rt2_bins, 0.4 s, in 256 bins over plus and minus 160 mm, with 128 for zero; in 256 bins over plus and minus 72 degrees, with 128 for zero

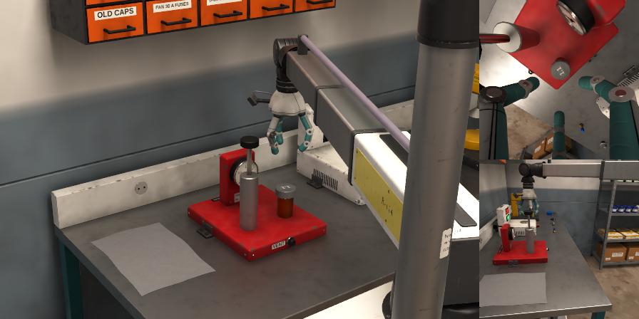R 911 -406 245, -1 1 -100, 21 -98 -1, 66, tips 0 -41 146, 36 20 147, -36 21 147. Camera -492 717 978, 75 -52 -40, -57 -82 1

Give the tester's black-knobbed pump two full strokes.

0 128 128 160 128 128 128 136 128 128 128 128 128 128 128 128 128
